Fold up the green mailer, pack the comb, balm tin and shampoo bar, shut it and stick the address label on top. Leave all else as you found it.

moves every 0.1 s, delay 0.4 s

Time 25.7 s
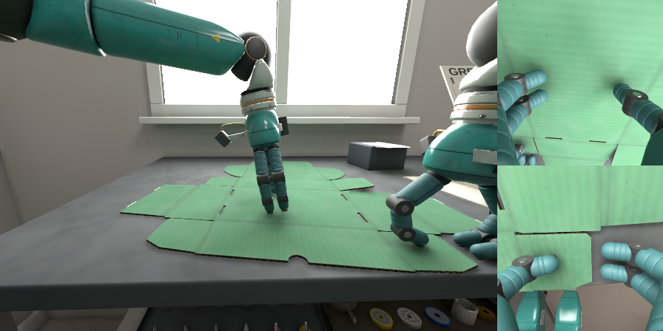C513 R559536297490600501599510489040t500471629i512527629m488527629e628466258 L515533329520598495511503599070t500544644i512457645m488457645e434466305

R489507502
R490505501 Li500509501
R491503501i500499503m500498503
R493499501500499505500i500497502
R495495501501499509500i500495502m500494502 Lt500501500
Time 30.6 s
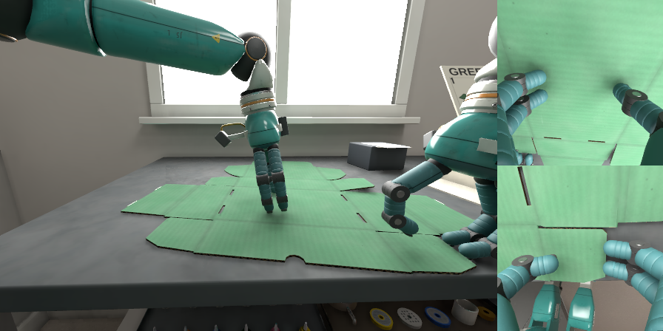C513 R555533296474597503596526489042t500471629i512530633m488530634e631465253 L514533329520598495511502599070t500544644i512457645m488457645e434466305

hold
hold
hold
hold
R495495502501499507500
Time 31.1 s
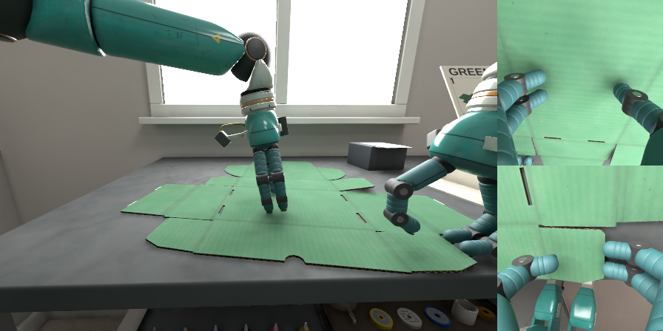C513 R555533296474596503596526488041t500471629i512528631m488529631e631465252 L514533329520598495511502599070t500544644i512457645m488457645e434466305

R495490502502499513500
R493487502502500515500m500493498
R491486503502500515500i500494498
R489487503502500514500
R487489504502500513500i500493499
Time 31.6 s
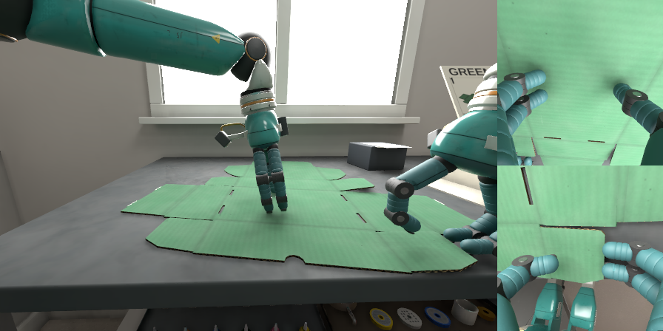C513 R555532296468595504594532489041t500471629i512529630m488529630e633464248 L514533329520598495511502599070t500544644i512457645m488457645e434466305

R488495504502500509500m500493500
Ri500495501
Ri500497503m500496503 Li500499502
Ri500499504
Ri500500505m500499505 Li500498502
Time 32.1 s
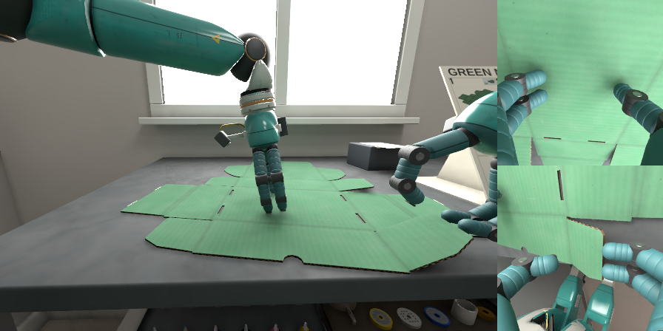C513 R552524297448585506585552490039t500471629i512527627m488527627e636462242 L514533329519598495512502599070t500544644i512457645m488457645e434466305

Ri500502506m500500506
R490502504500499503500i500503506m500501506 Lt500499500i500498503
R486498503500500505500i500503506m500502506
R482496504501500505500i500503505m500502505
R479498504501500504500i500504505m500502505
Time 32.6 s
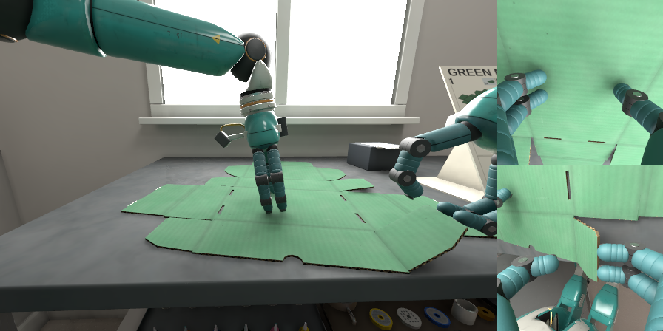C513 R552524297448585507584553490036t500471629i512524627m488524627e636461242 L514533329519598496512502599070t500544644i512457645m488457645e434466305

R476499504 Li500498503
R473500505i500506506m500504506
R471502505i500509506m500507506 Li500497503
R473505505i500512507m500510507e491508521
R475507505i500509503m500510504e489507522 Le495502499
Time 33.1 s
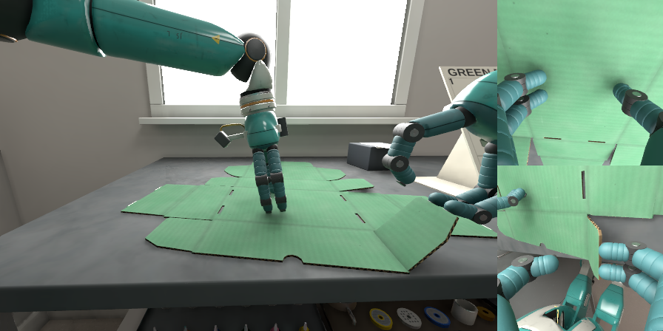C513 R548519297445583508582556490036t500471629i512523629m488524628e635461244 L514533329520598496512502599070t500544644i512458645m488457645e434467305

R478505505500500499500i500500498 Lt500501500
R480509504499500496500i500497496m500502499
R483514503499500495500m500500498
R487516503499500494500m500499498
R490517502499500493500m500498498
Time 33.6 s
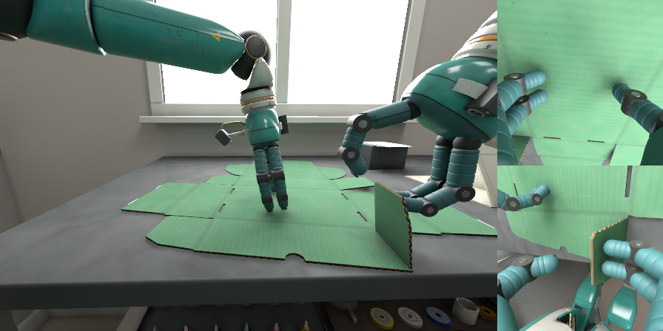C513 R534518298444583507582556490044t500471629i512531635m488531635e630465256 L515532329520598496511502599069t500543644i512457645m488457645e434465305

R491518502499500494500
R492517502499500495500m500498499
R494515502500500496500
R496512501m500498499
R499506501500500499500
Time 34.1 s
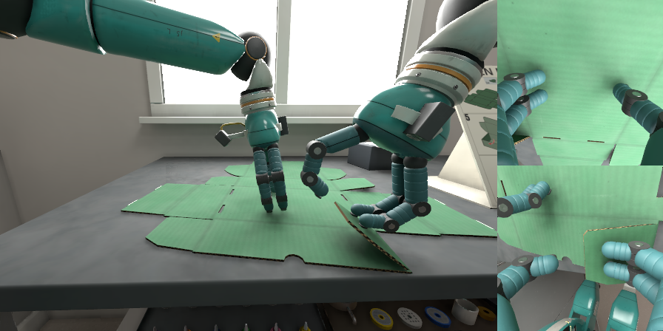C513 R526526299454589505588546489042t500471629i512528631m488530632e622469267 L514532329520598495511502599070t500544644i512457645m488457645e434466305

R502498500499500498500
R505491500499500495500
R510486500498500491500
R513487499498500488500e492481507
R516491499498500486500
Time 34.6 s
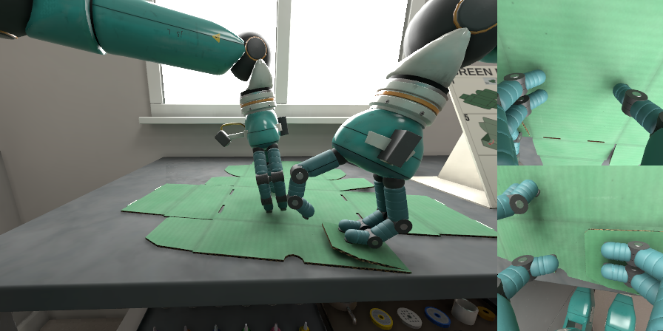C513 R524531300459591505591541489040t500471629i512527630m488527630e618471270 L514533330520598495511502599070t500544644i512457645m488457645e434466305

R518495498498500487500
R519498498498500491500
R520490499498500493500
R518473501499500495500
R518466511500500497500 Li500499502
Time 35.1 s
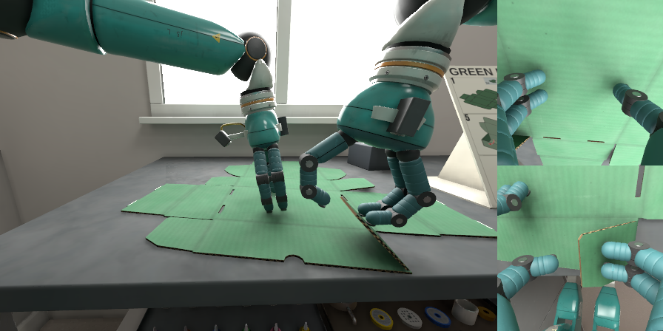C513 R532525299479598503597522488040t500471629i512528631m488528630e615463273 L515533329520598495511502599070t500544644i512457645m488457645e434466305

R520476527
R522490540
R522499545e495501505 Li500499503
R522503546e493501507
R522503547500500501500
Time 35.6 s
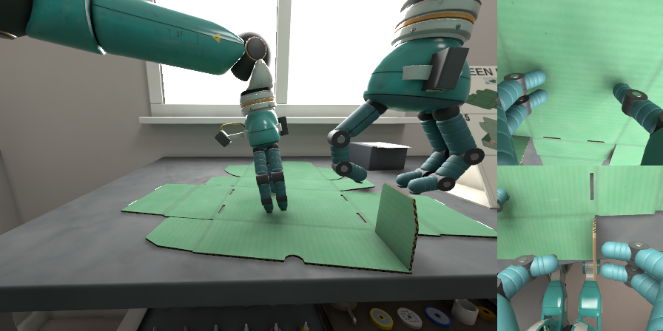C513 R542514302489599502599512488040t500471629i512528631m488528630e618456269 L514533329520598495511502599070t500544644i512457645m488457645e434466305

R522504547
R521504546
R521506546501500500500
R522509544501500501500
R522519535501501502500
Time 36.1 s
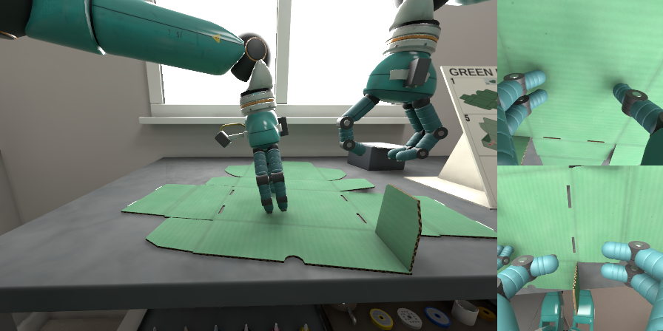C513 R553513326487599501598513488040t500471629i512528631m488528630e614459274 L514533329520598495511502599070t500544644i512457645m488457645e434466305

R519534520502501503500
R514536507502500502500
R507520502
R502505501
hold
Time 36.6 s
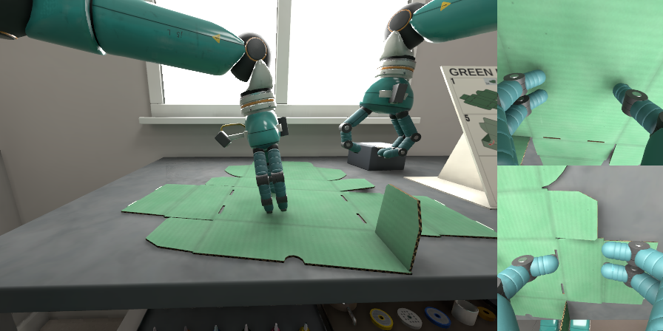C513 R564520348484599501598516487040t500471629i512528631m488528630e607465279 L515533329520598495511502599070t500544644i512457645m488457645e434466305

hold
hold
hold
R499502502
hold
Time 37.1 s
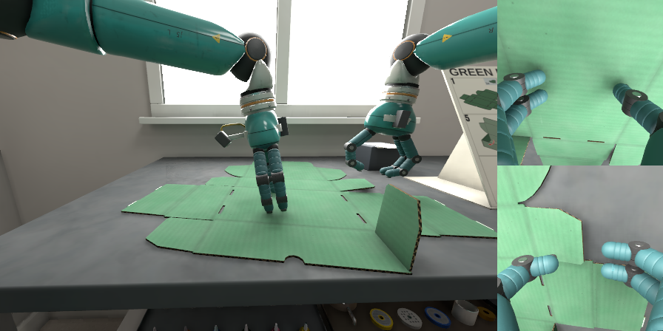C513 R567527348483599502598517488040t500471629i512528631m488528630e608468279 L514533329520598495511502599070t500544644i512457645m488457645e434466305

Li500500503
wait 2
R497512502500500502500
R493522503500500504500
R491522503500500504500
R491514503501500503500
R489507502501500503500
